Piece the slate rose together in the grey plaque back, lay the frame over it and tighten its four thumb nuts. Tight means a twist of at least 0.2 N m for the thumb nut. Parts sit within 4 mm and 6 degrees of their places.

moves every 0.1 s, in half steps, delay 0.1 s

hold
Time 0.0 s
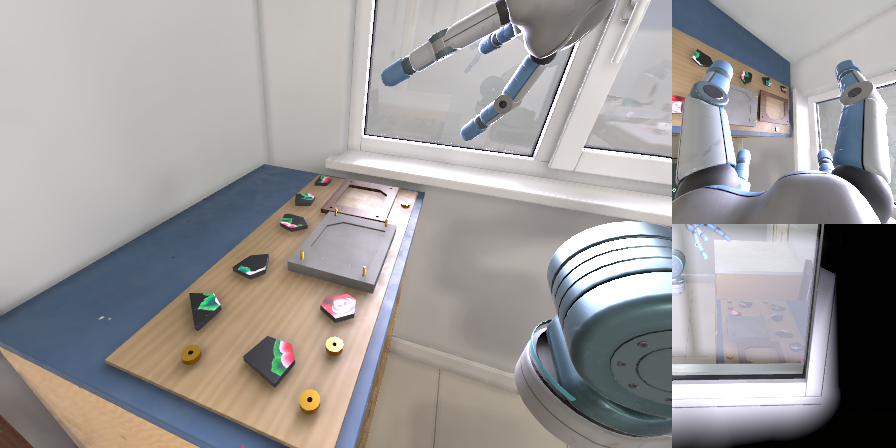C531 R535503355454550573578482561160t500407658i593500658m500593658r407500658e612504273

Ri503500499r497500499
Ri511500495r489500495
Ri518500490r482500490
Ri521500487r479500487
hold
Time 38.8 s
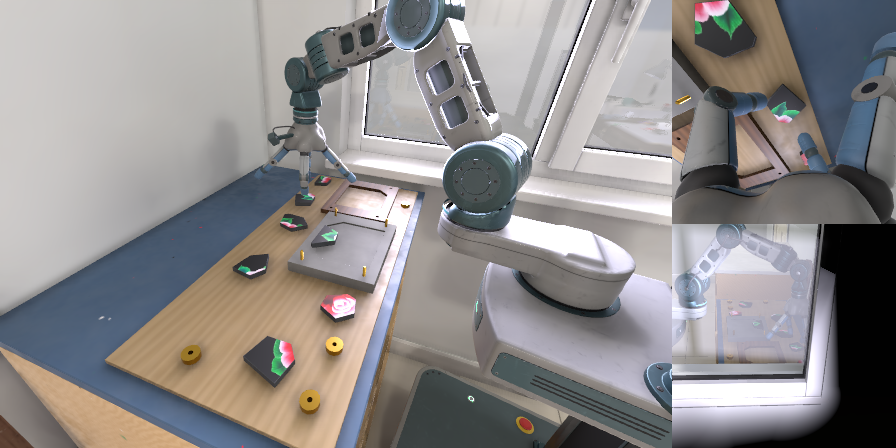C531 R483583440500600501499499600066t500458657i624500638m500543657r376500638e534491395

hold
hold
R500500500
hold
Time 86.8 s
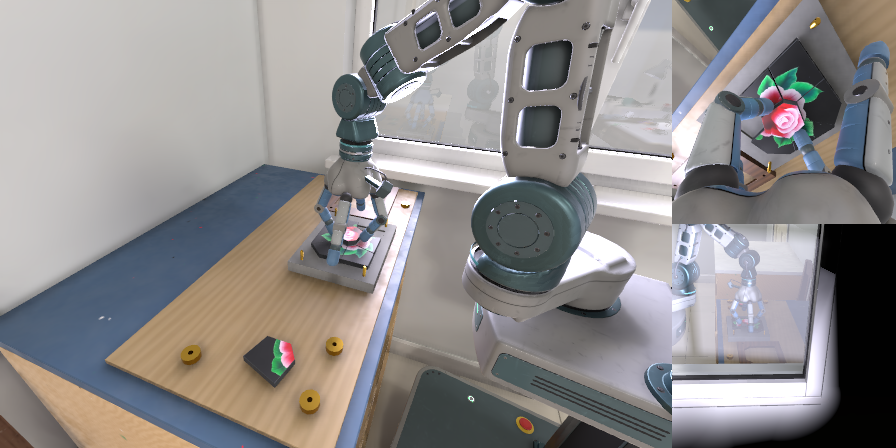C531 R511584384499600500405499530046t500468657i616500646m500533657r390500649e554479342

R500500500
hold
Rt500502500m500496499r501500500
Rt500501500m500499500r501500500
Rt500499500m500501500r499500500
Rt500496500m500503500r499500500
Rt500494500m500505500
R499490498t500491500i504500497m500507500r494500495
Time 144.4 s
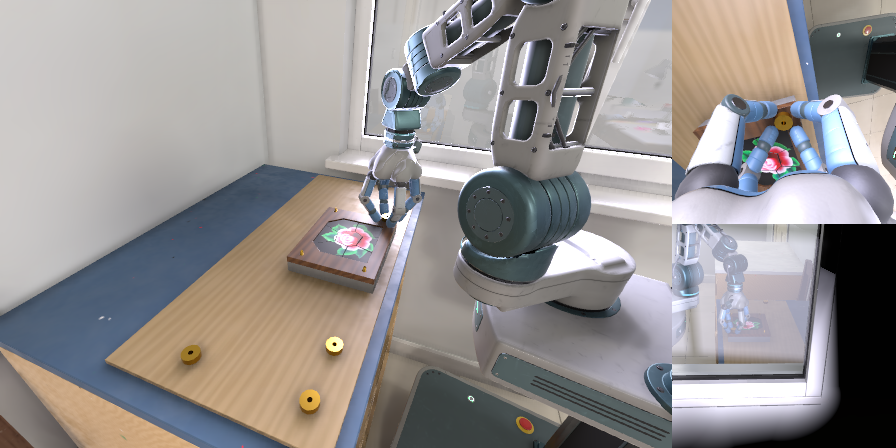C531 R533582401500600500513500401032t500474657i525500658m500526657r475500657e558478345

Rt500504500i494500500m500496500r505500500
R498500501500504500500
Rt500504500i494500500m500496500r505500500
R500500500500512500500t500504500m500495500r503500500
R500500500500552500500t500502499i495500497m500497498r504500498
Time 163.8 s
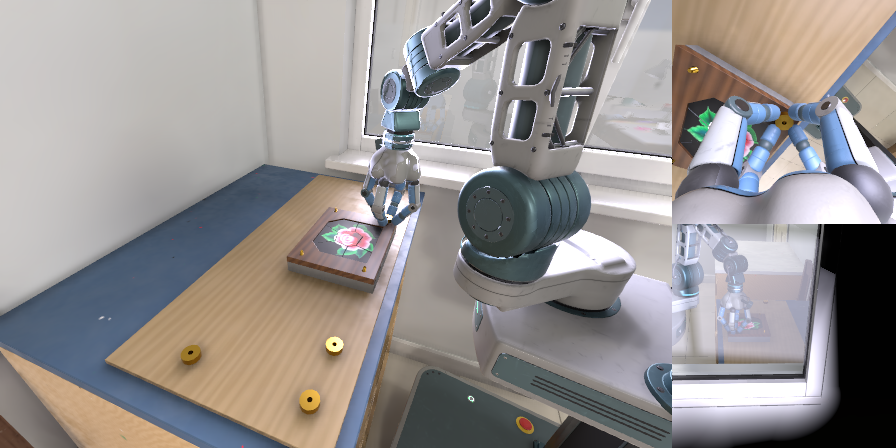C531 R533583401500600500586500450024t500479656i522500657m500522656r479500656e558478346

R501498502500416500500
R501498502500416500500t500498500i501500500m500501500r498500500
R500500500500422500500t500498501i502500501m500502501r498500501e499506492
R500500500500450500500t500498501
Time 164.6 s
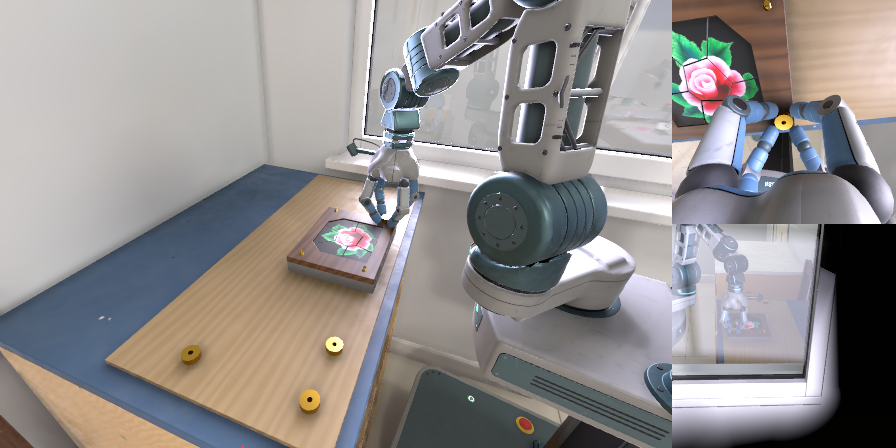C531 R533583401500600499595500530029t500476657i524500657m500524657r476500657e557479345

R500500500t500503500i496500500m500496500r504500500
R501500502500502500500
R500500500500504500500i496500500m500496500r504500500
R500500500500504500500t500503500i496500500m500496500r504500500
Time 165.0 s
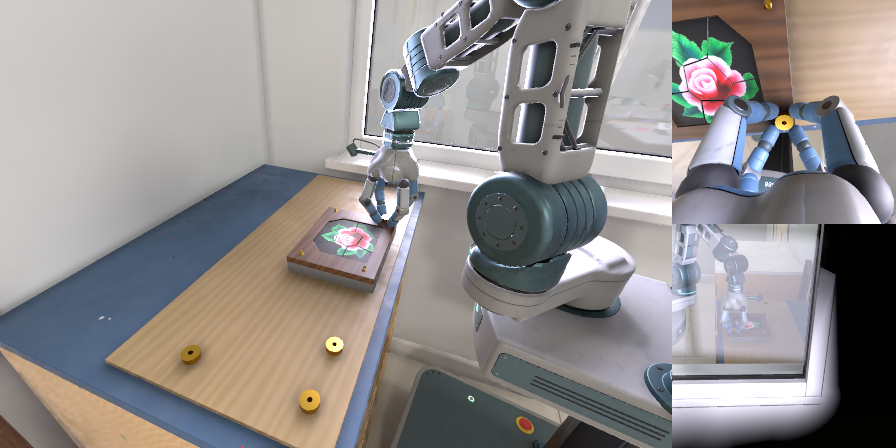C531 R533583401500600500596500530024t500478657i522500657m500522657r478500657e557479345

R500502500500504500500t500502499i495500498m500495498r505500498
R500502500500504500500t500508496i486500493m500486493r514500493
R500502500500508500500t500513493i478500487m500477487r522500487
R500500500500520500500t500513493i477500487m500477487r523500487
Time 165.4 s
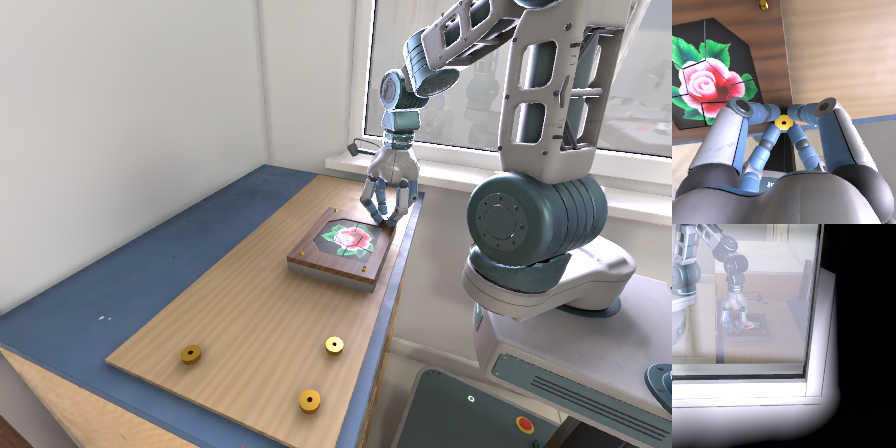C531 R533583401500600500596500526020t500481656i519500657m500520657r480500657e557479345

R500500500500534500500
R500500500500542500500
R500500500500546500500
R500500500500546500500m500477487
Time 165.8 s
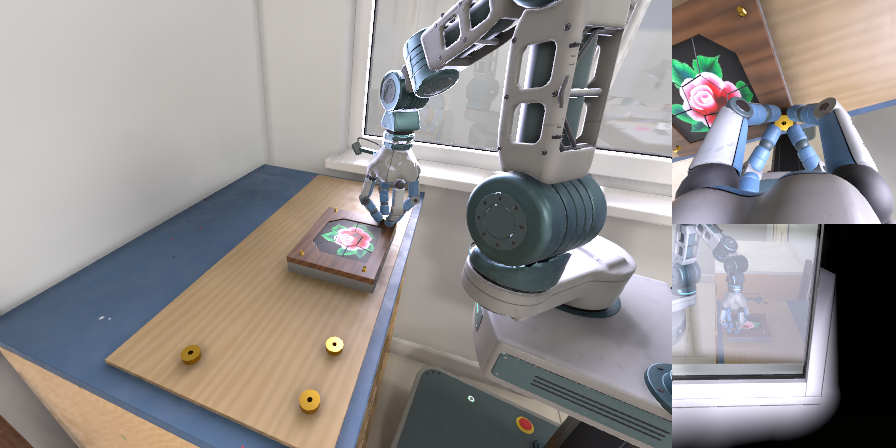C531 R533583401500600500600500503019t500481656i519500656m500519657r480500657e557479345

R499500498500544500500
R499500498500532500500
R500500500500520500500
R500500500500516500500
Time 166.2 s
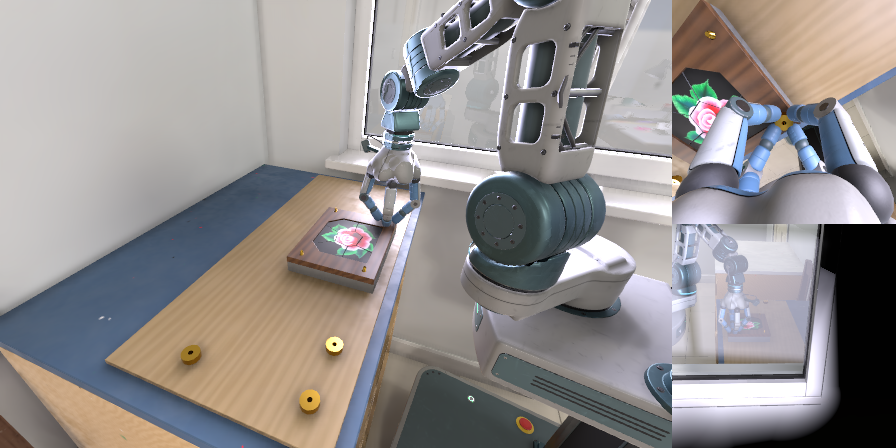C531 R533583401500600500597500476019t500481655i519500656m500519657r481500656e557479345

R500500500500516500500
R500500500500516500500
R500500500500518500500
R500500500500528500500
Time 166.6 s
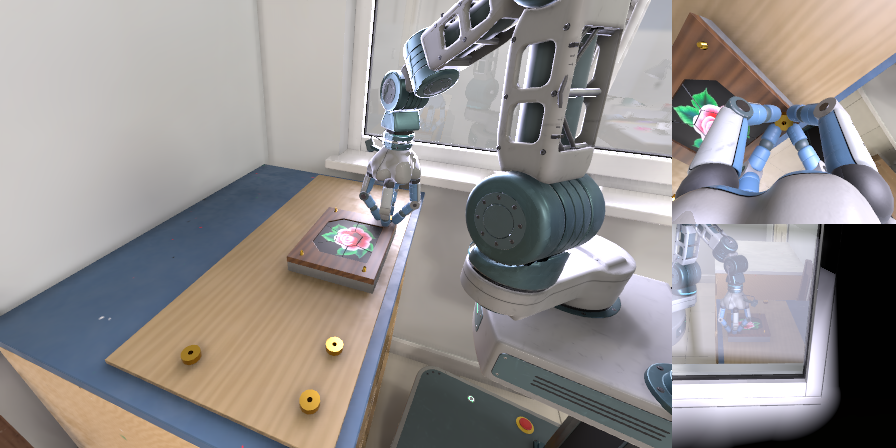C531 R533583401500600500594500466019t500481655i519500656m500519657r481500656e557479345

R500500500500536500500
R500500500500532500500
R500502500500524500500
R500502500500518500500
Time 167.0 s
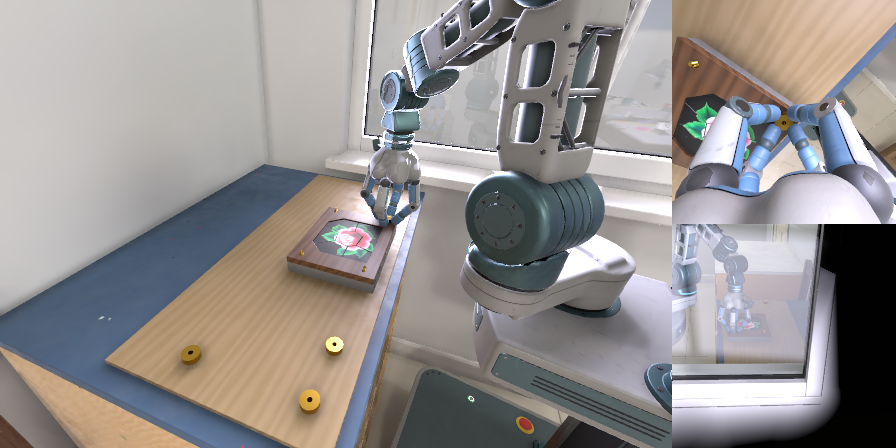C531 R533583401500600500586500449020t500481655i519500657m500519657r481500657e557479345

R500500500500516500500
R500500500500516500500
R500500500500516500500t500510495i481500489m500481489r519500489
R500500500500526500500t500511495i479500488m500479488r521500488
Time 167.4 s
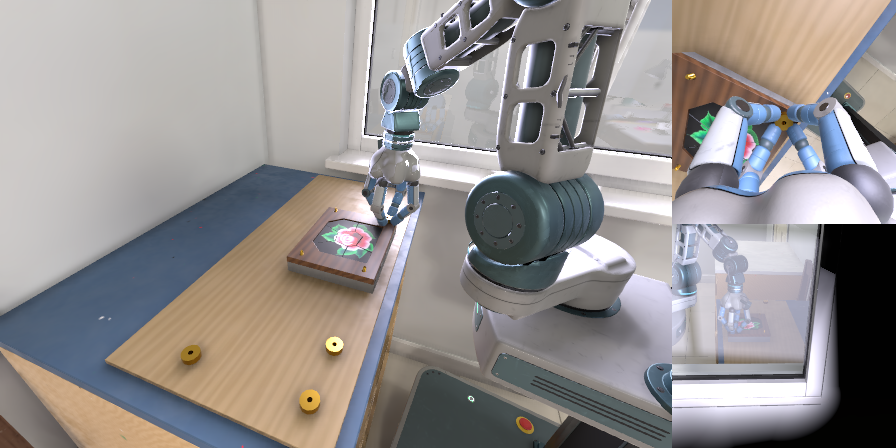C531 R533583401500600500578500437019t500481655i519500657m500519656r481500656e557479345

R500502500500534500500t500512494i478500487m500478487r522500487
R500500500500526500500
hold
hold
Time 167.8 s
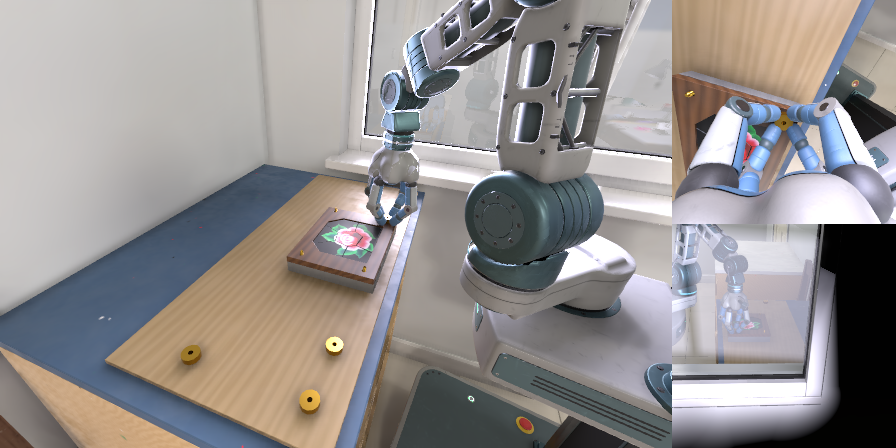C531 R533583401500600500566500425019t500481656i519500656m500519656r481500656e557479345

R500500500500500500500t500509496i483500491m500484491r517500491
R500498500501490502500t500503498i494500497m500494497r506500497
R500498500501452502500t500499500i501500500m500501500r499500500
R500498500500412500500t500497500i502500500m500503500r497500500
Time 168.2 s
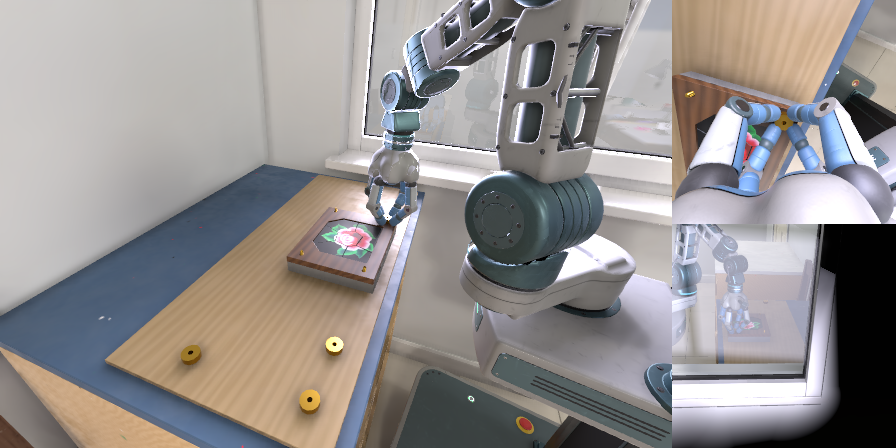C531 R533583401500600500568500427020t500480656i520500657m500519656r481500656e558479345

R498498501500392500500m500502500
R500498500500388500500
R500500500500386500500t500501500
R500500500500394500500
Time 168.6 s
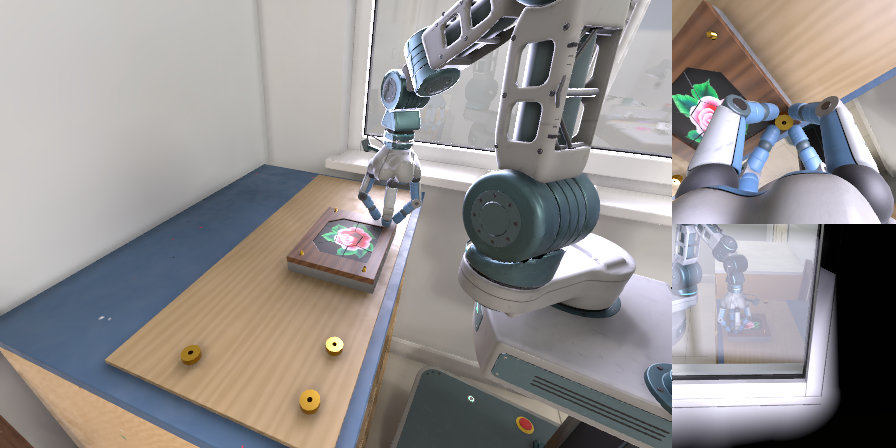C531 R533583401500600500599500490026t500477656i522500657m500522657r478500656e558478345

R500500500500434500500
R500500500500476500500
R500500500500496500500
hold
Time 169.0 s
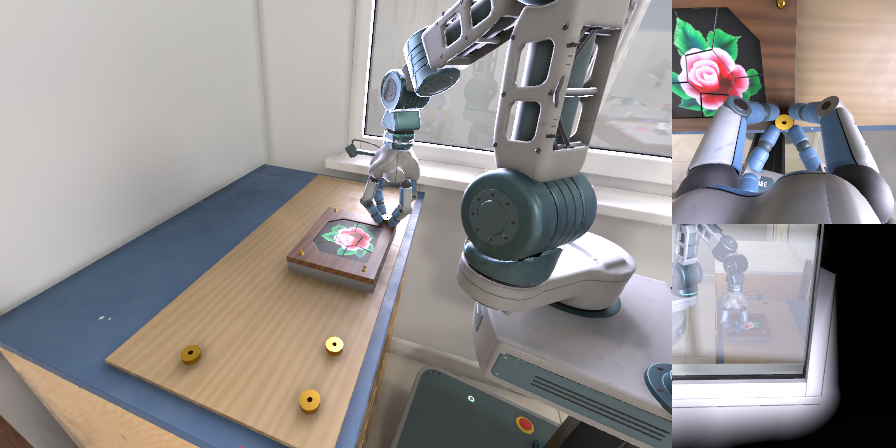C531 R533583401500600500592500540024t500479656i522500657m500522657r478500656e558478345

Rt500501502i497500501m500497501r503500501
R500500500500502500500
R500500500500504500500t500502501i501500500m500500501r503500501
R500502500500504500500t500502498i495500497m500495497r504500497
R500502500500504500500t500508495i485500492m500485492r513500492
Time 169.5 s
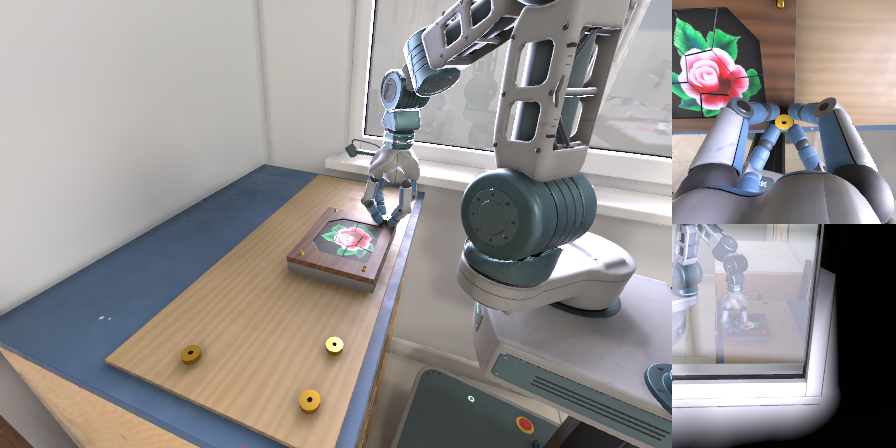C531 R533583401500600500593500538023t500479658i522500658m500521658r479500658e558478345

R501502502500504500500t500510494i481500490m500481490r517500490
R500500500500506500500t500511494i480500489m500480489r518500490
R500500500500520500500i480500489m500480489r519500490
R500500500500536500500t500511495i479500489
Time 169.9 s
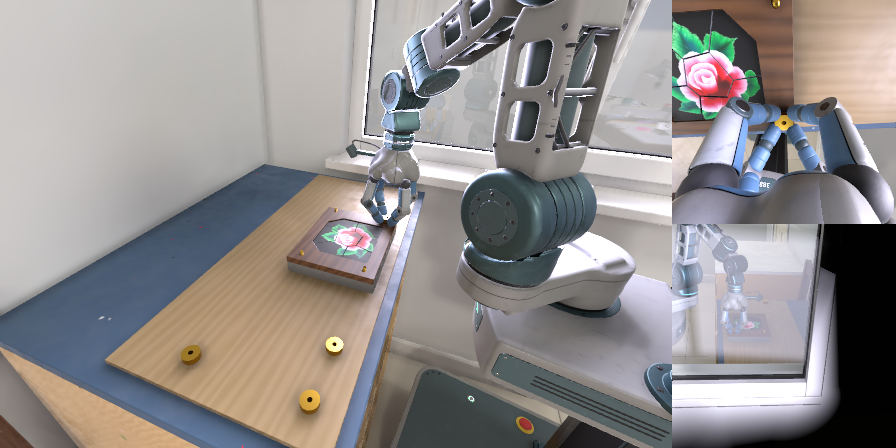C531 R533583401500600500594500533019t500481656i519500656m500519656r481500656e557478346

R500500500500542500500m500479489r520500490
R500500500500544500500t500513494i477500487m500477487r522500488
R500500500500544500500
R500500500500544500500
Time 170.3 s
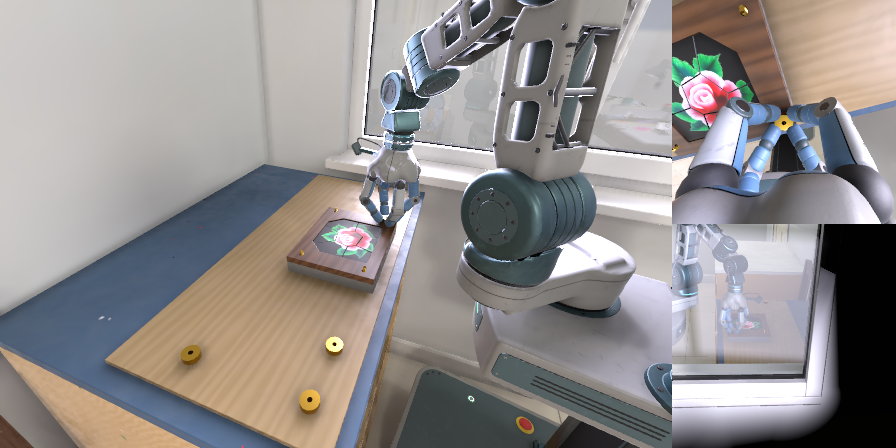C531 R533583401500600500600500504019t500481656i519500656m500519656r481500656e557478346

R500500500500534500500
R500500500500522500500
R500500500500516500500
R500500500500514500500
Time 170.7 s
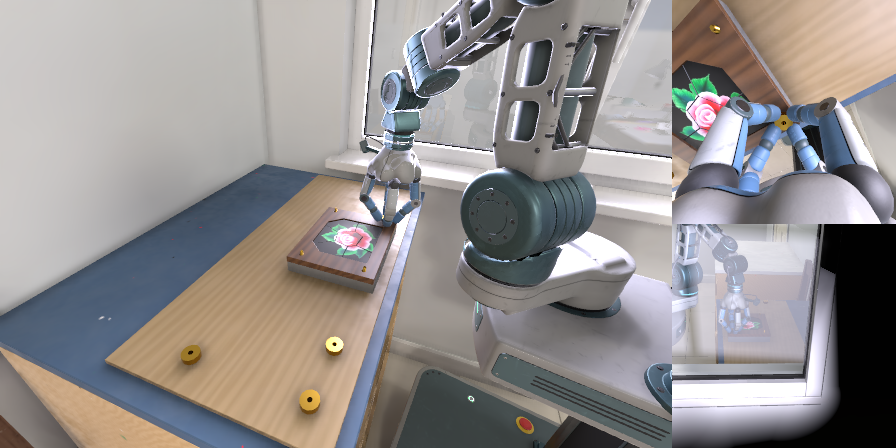C531 R533583401500600500599500484019t500481656i519500656m500519656r481500656e557478346

R500500500500514500500
R500500500500518500500
R500500500500528500500
R500500500500538500500
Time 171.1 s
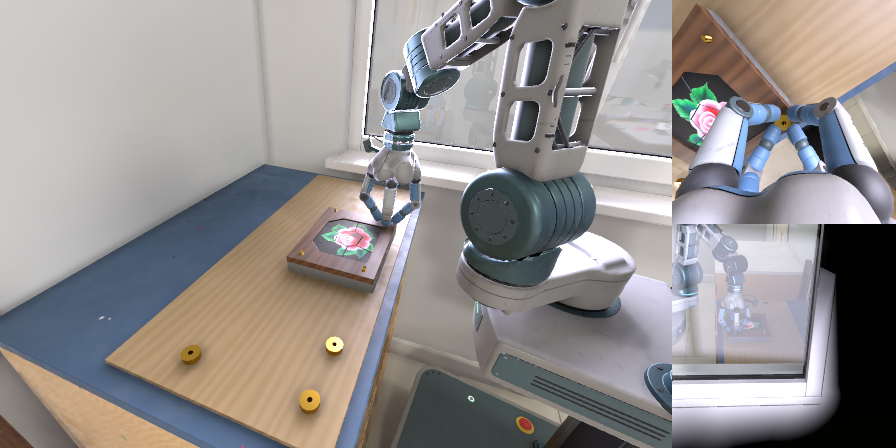C531 R533583401500600500596500471019t500481656i519500656m500519656r481500656e557478346

R500500500500542500500
R500502500500542500500
R498502501500534500500
R498502501500524500500
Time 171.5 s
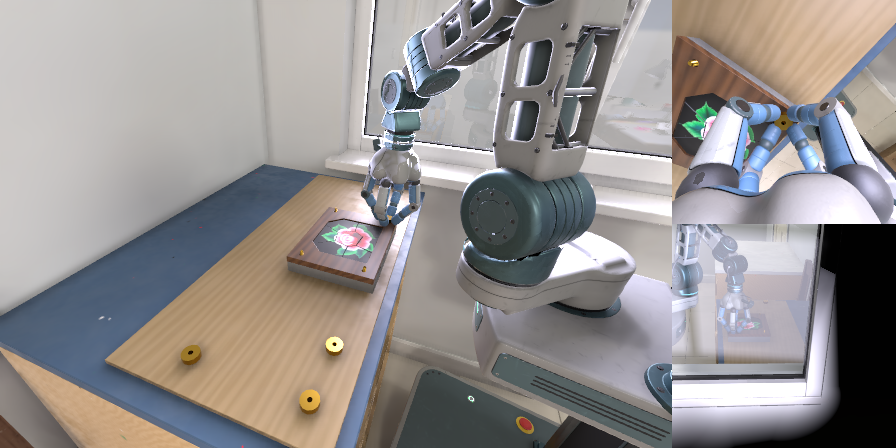C531 R533583401500600500585500448019t500480656i519500656m500519656r481500656e557478346

R498500501500516500500
R498500501500514500500i478500488m500478488r523500487
R500502500500514500500
R500500500500514500500
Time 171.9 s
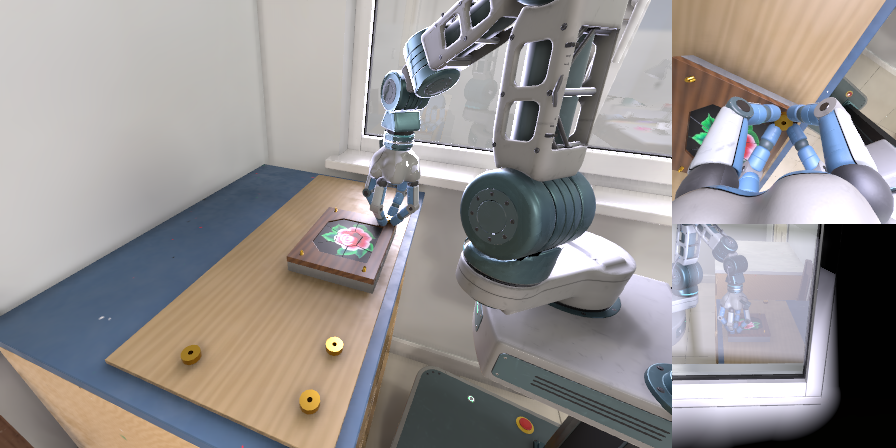C531 R533583401500600500576500435019t500481656i519500656m500519656r481500656e557478346

R500500500500510500500
hold
hold
R500500500500498500500t500510495i483500492m500483491r517500491
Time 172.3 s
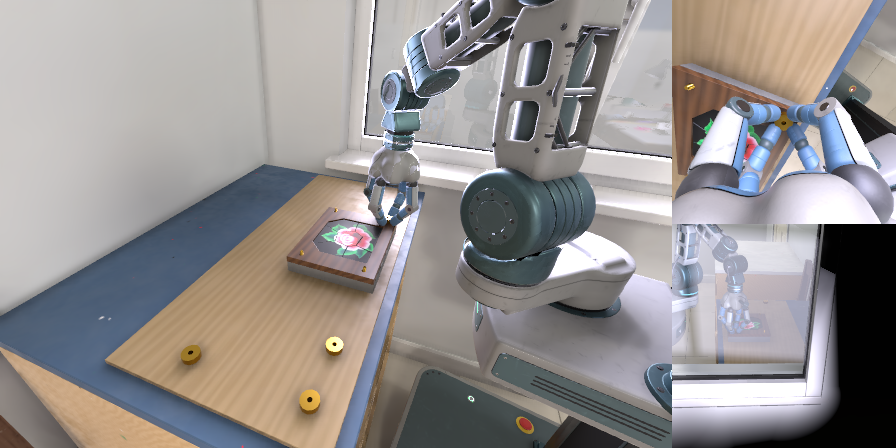C531 R533583401500600500573500431019t500481656i519500656m500519656r481500656e557478346

R500498500500492500500t500503498i494500497m500494497r506500497
R500498500500460500500t500499500i501500500m500501500r499500500
R500498500500426500500t500497500i503500500m500503500r497500500
R500498500500408500500
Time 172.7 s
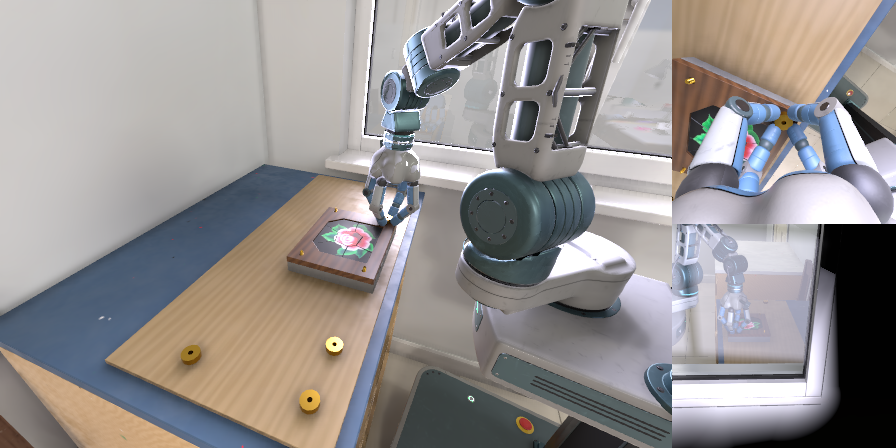C531 R533583401500600500585500447023t500479656i521500657m500521657r479500657e558478346

R500500500500406500500
R500500500500406500500
R500500500500412500500i501500500m500502500r498500500
R500500500500444500500i501500500
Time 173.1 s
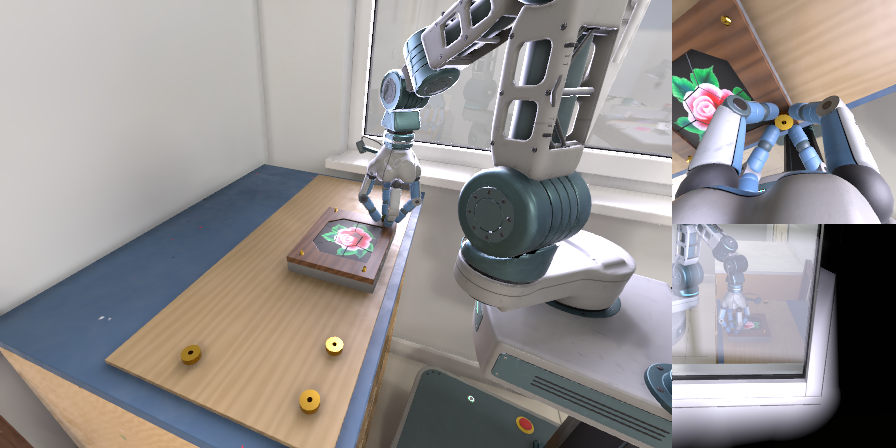C531 R533583401500600500599500513026t500477656i522500657m500522656r478500656e558478346

Rt500499500i502500500
Rt500498501m500502501r499500501
R501500502500500500500i502500501r499500501
Rr499500501
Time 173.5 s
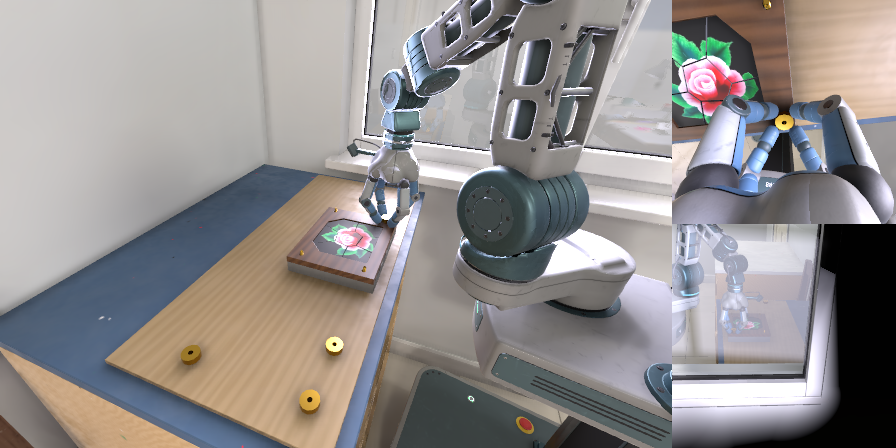C531 R533583401500600500596500530030t500476657i524500657m500524657r476500657e558478346

hold
Rt500504500i495500500m500495500r505500500
R500500500500502500500
R500500500500504500500t500504500i495500500m500495500r505500500
R499500498500504500500t500501500i497500499m500497499r503500499
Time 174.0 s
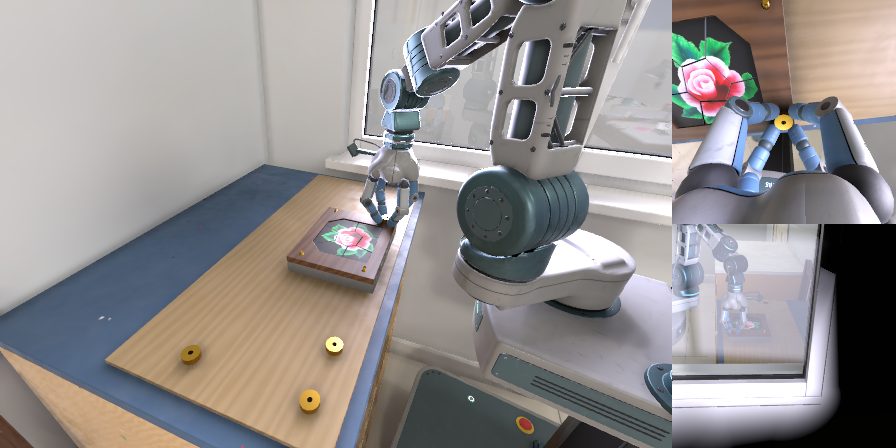C531 R533583401500600500596500528023t500479657i521500658m500521658r479500658e558478346

R500500500500504500500t500507496i489500494m500489494r512500494
R500502500500504500500t500513493i480500489m500480489r520500489
R500500500500506500500t500515492i477500486m500477486r523500486
R500498500500520500500i477500487r523500487
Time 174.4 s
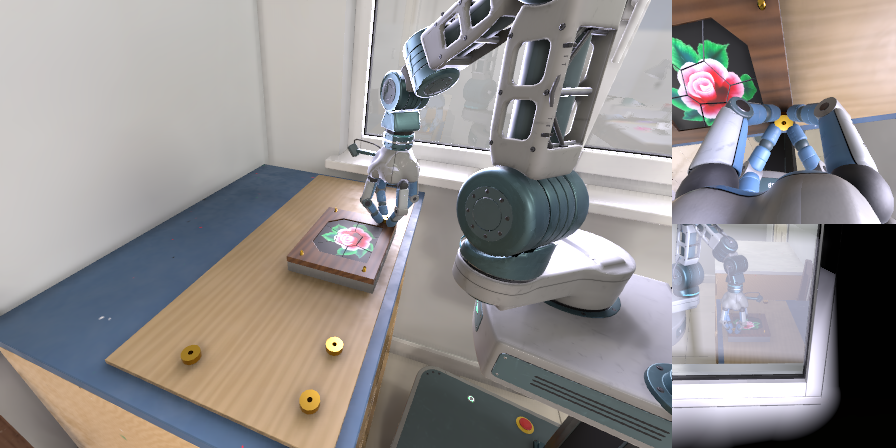C531 R533583401500600500597500525019t500481656i519500656m500519656r481500656e558478346

R500498500500536500500
R500498500500542500500
R500500500500544500500
R500500500500546500500
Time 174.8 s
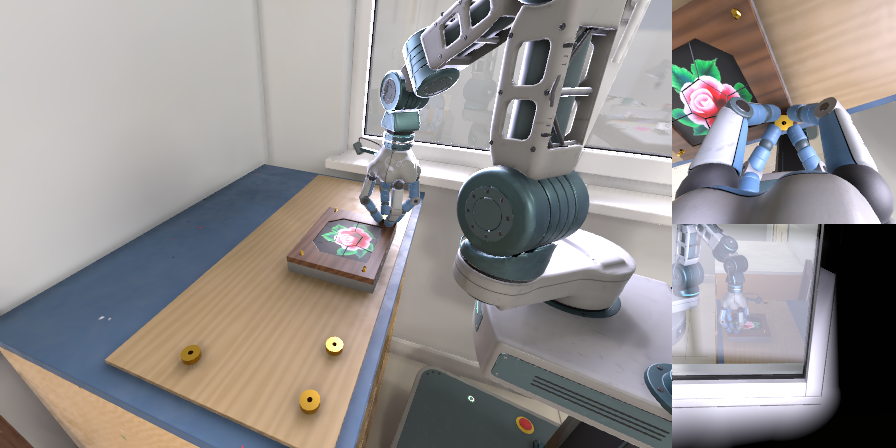C531 R533583401500600500600500498019t500481656i519500656m500519656r481500656e557478346

R500500500500544500500
R500500500500532500500
R500500500500522500500
R500500500500516500500
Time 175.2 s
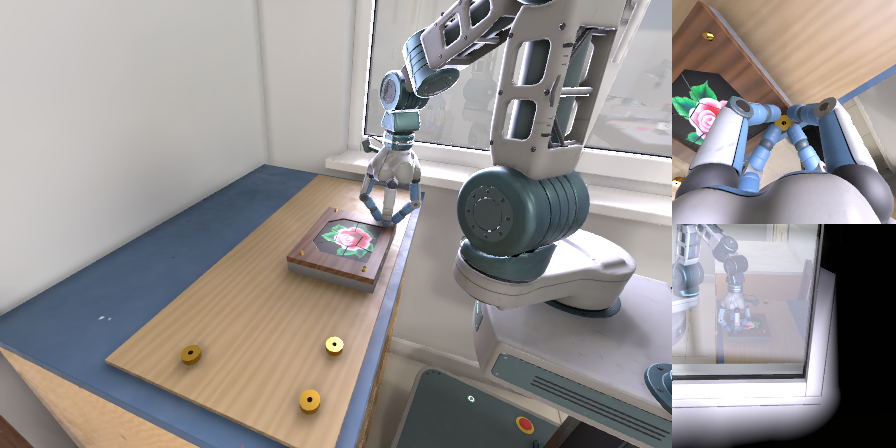C531 R533583401500600500597500474019t500481656i519500656m500519656r481500656e557478346

R500500500500516500500
R500500500500516500500
R500500500500518500500
R500500500500528500500
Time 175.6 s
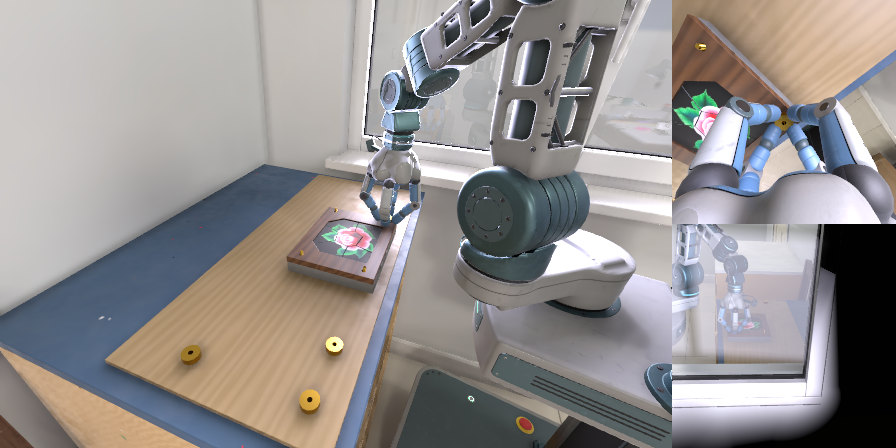C531 R533583401500600500594500465019t500481656i519500656m500519656r481500656e557478346

R500500500500536500500
R500500500500532500500
R500500500500524500500
R500500500500518500500
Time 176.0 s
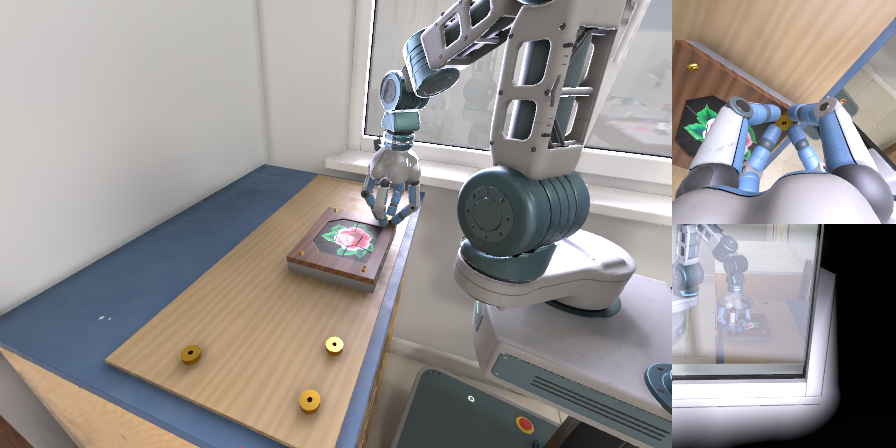C531 R533583401500600500584500445019t500481656i519500657m500519656r481500656e557478346

R500500500500516500500
R500500500500516500500
R500500500500518500500
R500502500500526500500
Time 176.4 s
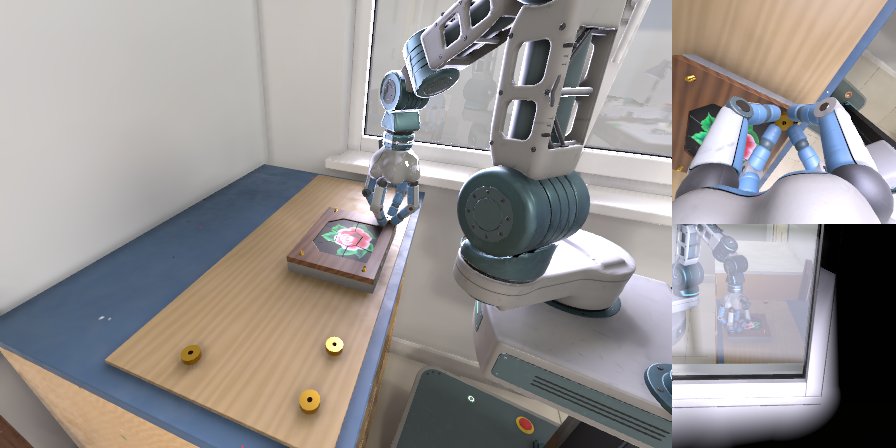C531 R533583401500600500576500435019t500481656i519500657m500519656r481500656e557478346

R500502500500534500500
R500500500500524500500
R500500500500510500500
hold
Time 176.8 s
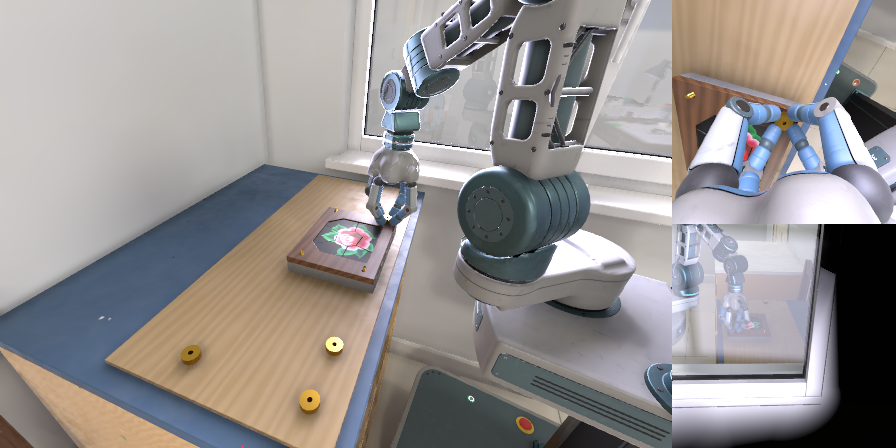C531 R533583401500600500566500425019t500481656i519500656m500519656r481500656e557478346

hold
Rt500507497i488500494m500489495r512500494
Rt500501500i501500500m500501500r499500500
R498490496501498502500t500498500i502500500m500502500r498500500
R494478492503490503500t500496500i504500500m500504500r496500500
R480460476509470505500t500494500i506500500m500505500r493500500
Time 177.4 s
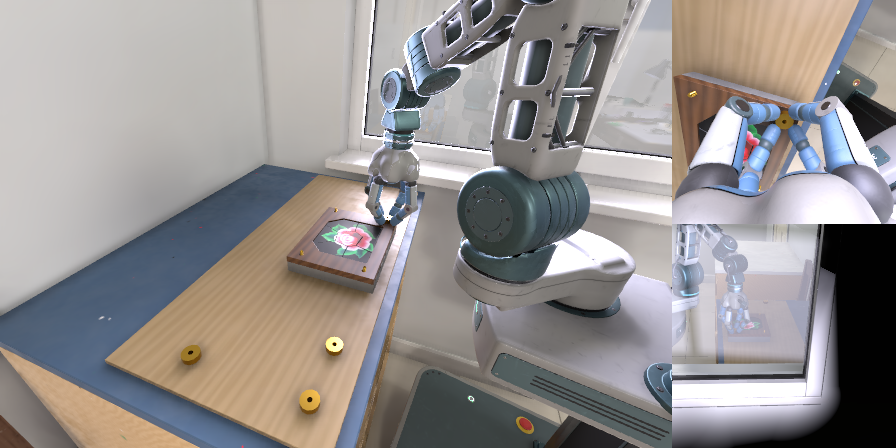C531 R533581400499600501568501426024t500479656i522500657m500521656r479500656e559478343

R465450461514446507500t500494501i506500500m500506501
R451444445523424507500r495500501
R442446436527410507500t500498501m500503501
R437456430527404505500e548500423
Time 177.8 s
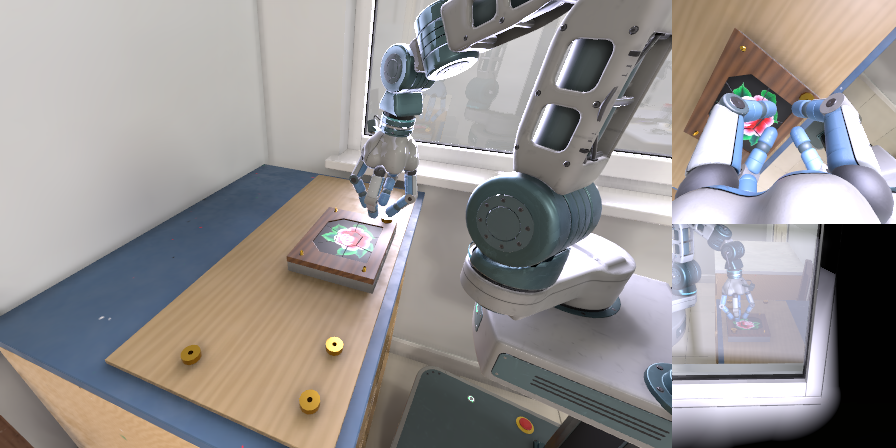C531 R523570390490599514595514471035t500473657i528500657m500527657r473500657e567478326

R434470427524402504500t500499500
R430484424521402503500
R428494423521402503500
R427500421521404503500
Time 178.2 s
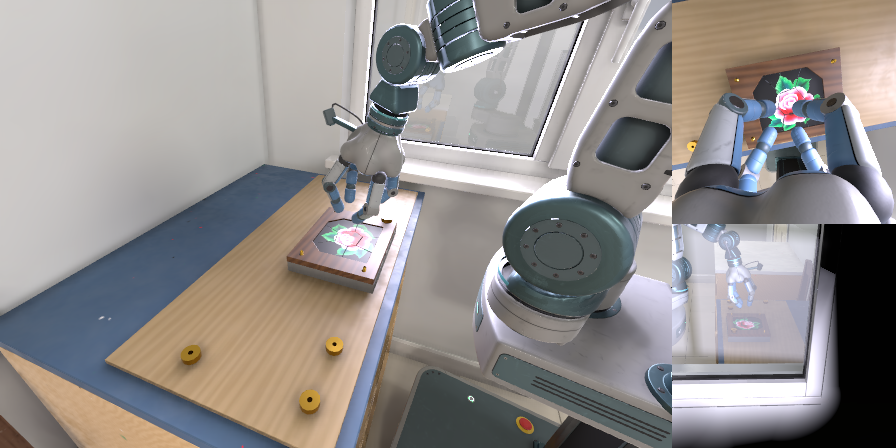C531 R508566374476595518589515543037t500472657i528500657m500528658r472500657e574478318

R428500419524404504500
R426500419528404505500
R425500422531404506500
R425500422534406507500
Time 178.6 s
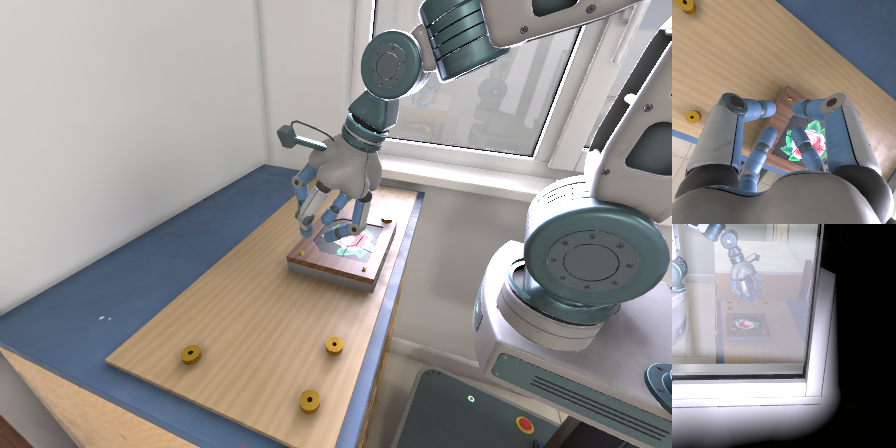C531 R492566357461591514539502592037t500472657i528500657m500528658r472500657e576478318

R427500421539408509500
R427500421542410510500
R427502421544412509500
R427508428543416498500
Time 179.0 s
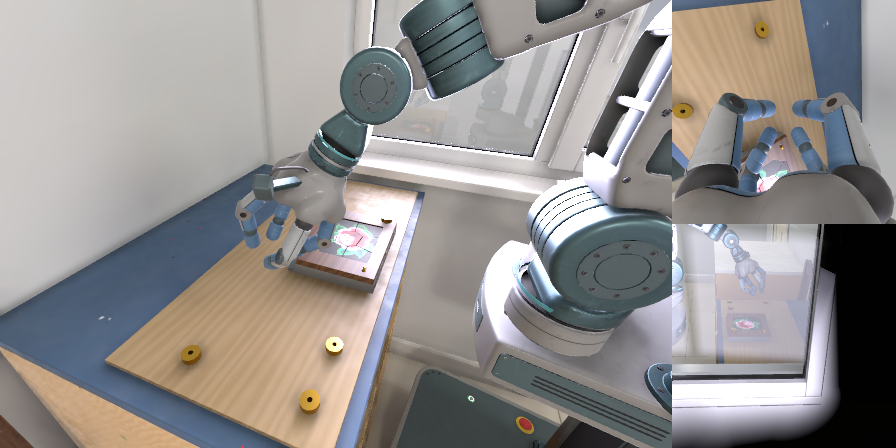C531 R478565341450586511482477596037t500472657i528500657m500528658r472500657e574477318

R431516430541418484500e426508501
R434528438532420464500e394516504
R439538444523424448500
R442544450515426441500
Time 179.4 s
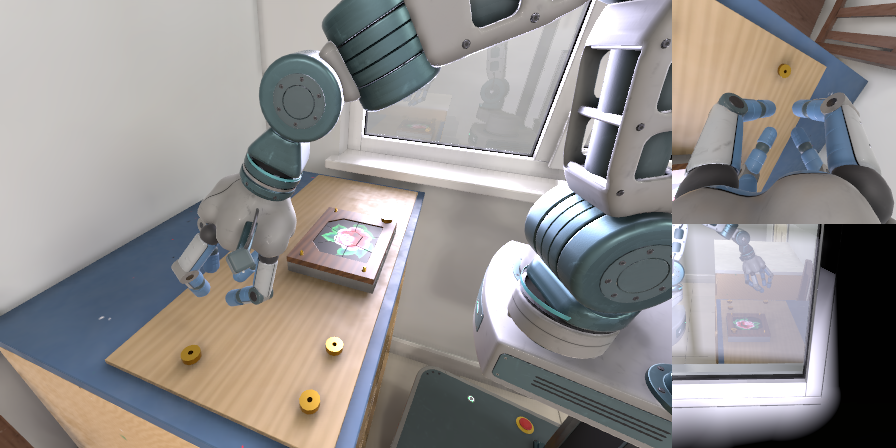C531 R462571325466594505422468554037t500472657i528500657m500528658r472500657e551481320

R448548453507428442500
R459550464502442455500
R472550477498462470500
R486538489498480486500
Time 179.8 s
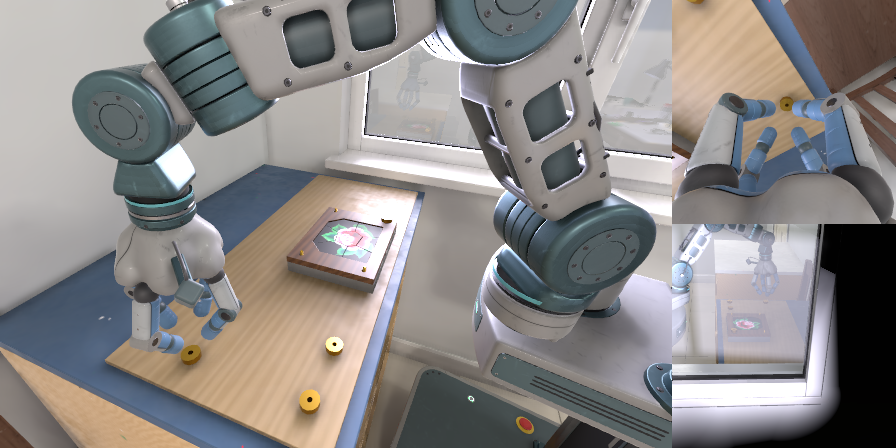C531 R455582317498600501401498515037t500472657i528500657m500528658r472500657e524493322

R496526495
R500512500
hold
hold
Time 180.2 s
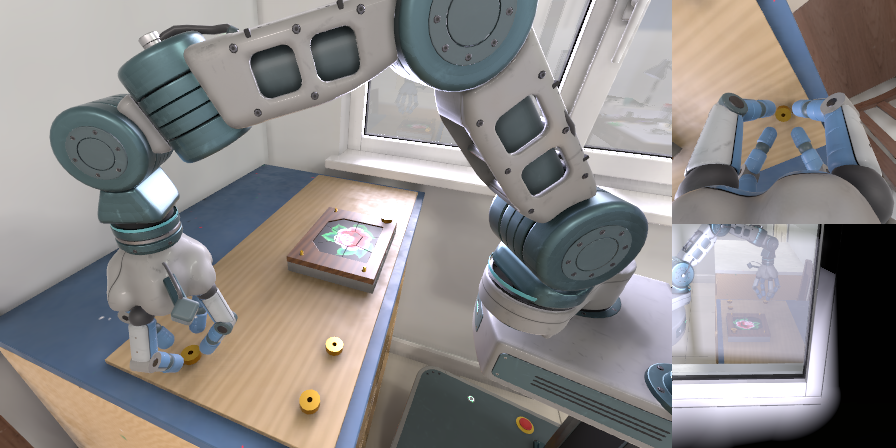C531 R454585317500600500401500512037t500472657i528500657m500528658r472500657e522495322

hold
R500500500
R501504502
R501508502
R499510503
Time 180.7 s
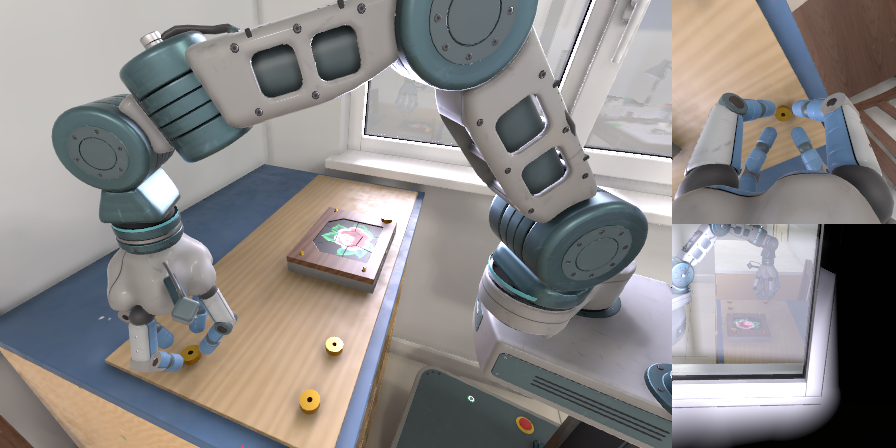C531 R454586317500600500401500512037t500472657i528500657m500528658r472500657e521495322

R499510503500502500500
R501510502
R500510500
R500510500
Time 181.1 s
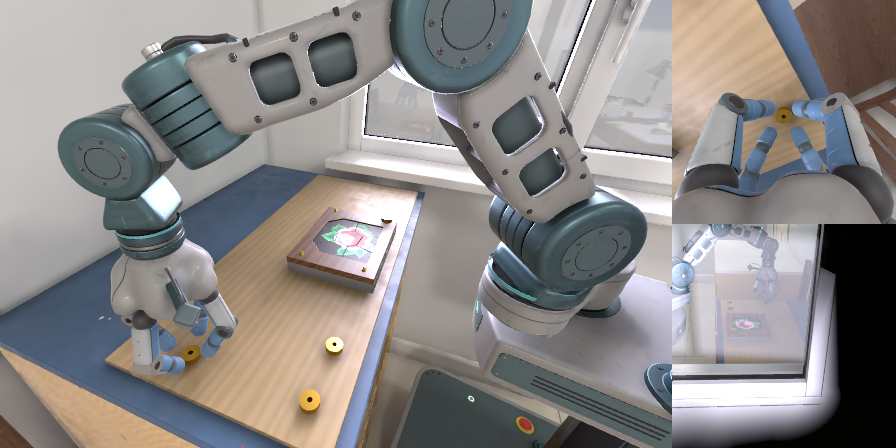C531 R454588317500600500401500513037t500472657i528500657m500528658r472500657e521496322

R500508500
R500508500
R500510500
R500510500
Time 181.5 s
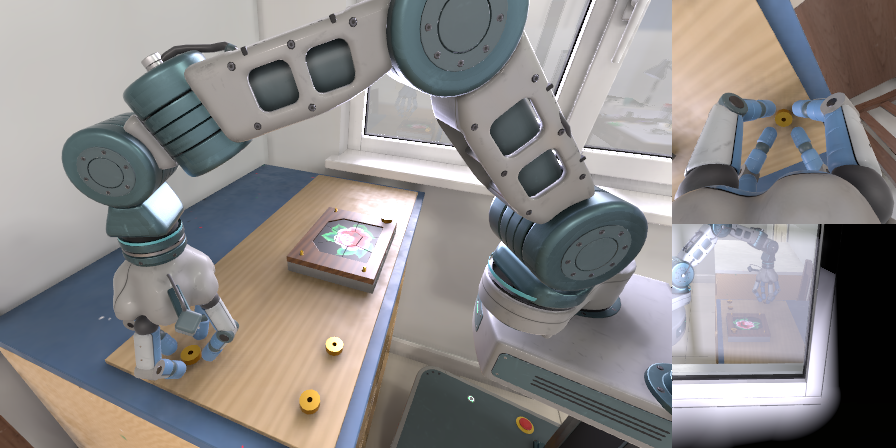C531 R454590317500600500401500513037t500472657i528500657m500528658r472500657e520497322

R501508502
R500504500
R500502500
Rm500501500
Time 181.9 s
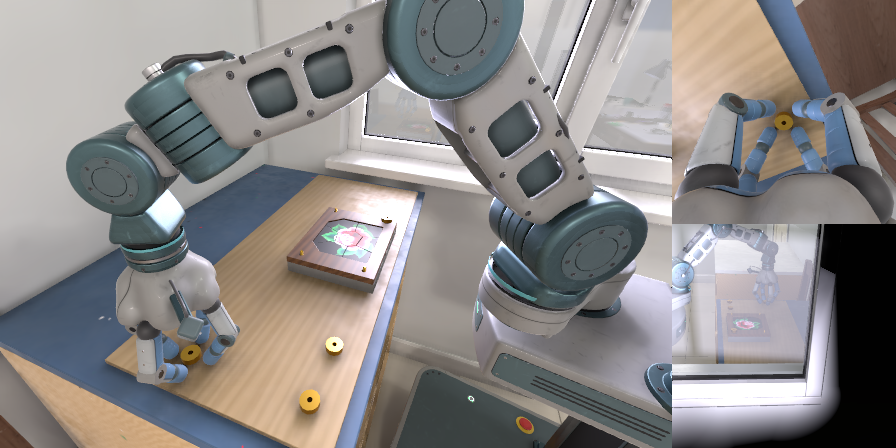C531 R454592317500600500401500513037t500472657i528500657m500528657r472500657e520497322

Rr499500500
Rt500505500i495500500m500495500r505500500
Rt500510500i490500500m500495500
R500502500500498500500t500504500m500495500
Rt500505500i496500500m500495500r505500500
Ri497500500m500495500r506500500
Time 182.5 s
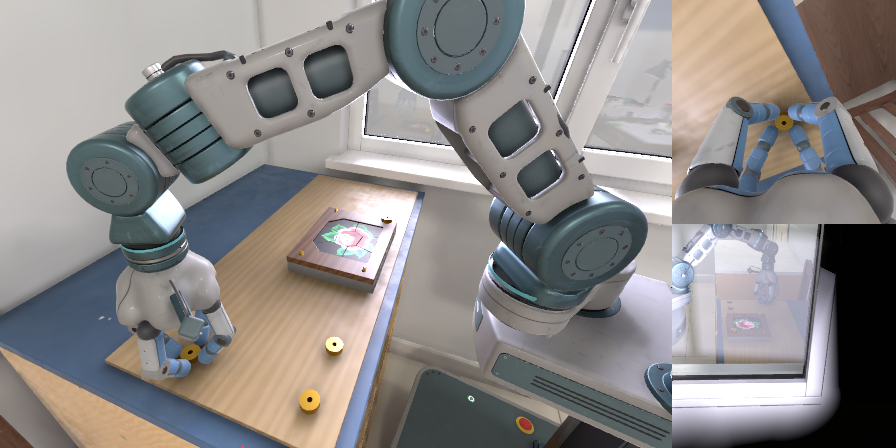C531 R454591317500600500401500512026t500478657i520500657m500523657r475500658e520497322

hold
Rt500501499i496500499m500496498r505500498
Rt500504497i492500496m500492495r509500495
R501502497t500507496i489500494m500489494r512500494
